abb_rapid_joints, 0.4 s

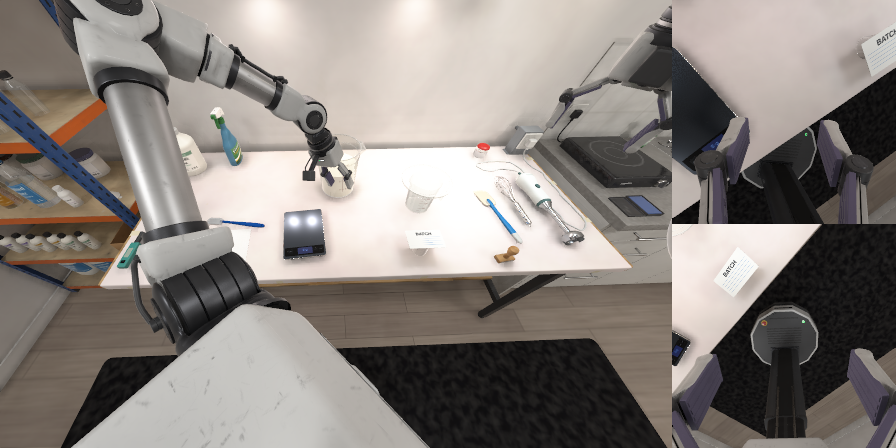R joints 125 -20 14 12 -109 20, 648 -16 528, 0 0 -100, 0 -100 0, 96. L joints 159 48 118 -51 -34 33, 491 394 282, 25 -23 -94, 22 -93 28, 56. Torso joints 829. Camera 110 54 737, 45 42 -79, 68 -73 0
T_ROB_R: MoveAbsJ [124.9,-19.6,14.2,11.6,-108.8,20.0], vmax, fine, tool0;
T_ROB_R: g_MoveTo 96.0;
T_ROB_L: MoveAbsJ [159.0,48.0,117.6,-51.3,-33.8,33.4], vmax, fine, tool0;
T_ROB_L: g_MoveTo 56.0;
Set_torso [828.7];

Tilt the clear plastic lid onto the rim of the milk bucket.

T_ROB_R: MoveAbsJ [124.7,-19.5,13.8,11.6,-109.0,20.0], vmax, fine, tool0;
T_ROB_L: MoveAbsJ [150.8,47.9,120.0,-52.3,-7.8,43.2], vmax, fine, tool0;
